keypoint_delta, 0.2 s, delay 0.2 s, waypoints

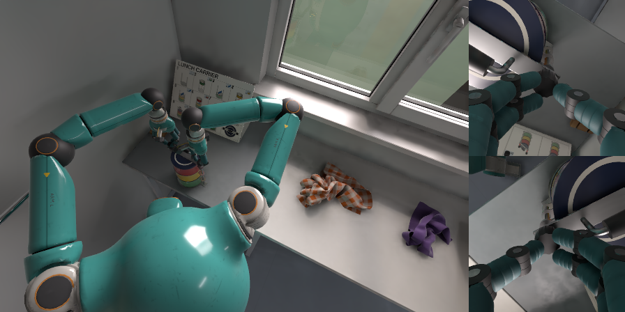R -105 776 469, 0 100 0, -55 0 83, 7, tips 0 -11 144, 12 13 146, -12 13 146. L -235 773 548, 2 100 2, -100 2 3, 10, tips 0 15 146, 12 -14 147, -12 -11 146. Base. Camera 997, 3 85 53, 100 -4 0

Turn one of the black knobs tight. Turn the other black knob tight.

R500505498479500504523500496t500503499i500498500m500495498 L499509501509500527492500468t500500500i500503498m500480506 B500500501
